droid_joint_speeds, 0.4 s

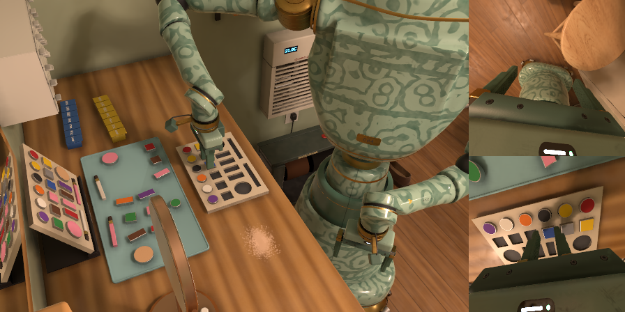R joints 60 88 -86 129 88 -78 113, 297 -386 841, 0 0 -100, -71 -71 1, 28. L joints 17 8 -45 94 51 -117 85, 345 59 687, 0 0 -100, 0 -100 0, 110. Torso joints 322. Base. Camera 1029 -32 1651, -67 -25 -70, -36 93 1

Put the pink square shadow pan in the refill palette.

[0.19, -0.31, 0.23, -0.65, 0.47, -0.30, -0.27, 0.68, 0.00, 0.00, 0.00, 0.00, 0.00, 0.00, 0.00, 0.00, 0.000, 0.000, 0.000, 0.000]
